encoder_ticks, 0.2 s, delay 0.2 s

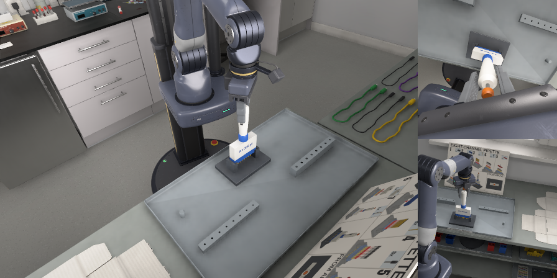R joints 0 20 86 0 74 133, 471 0 209, 0 -1 -100, 73 -68 0, 35. Torso joints 429. Base. Camera 990 -292 669, -69 25 -68, 41 91 -8
2048,2275,3032,2045,2884,3561,35,429,0,0,2048

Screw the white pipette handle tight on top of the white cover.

2047,2274,3034,2045,2882,3016,35,429,0,0,2048
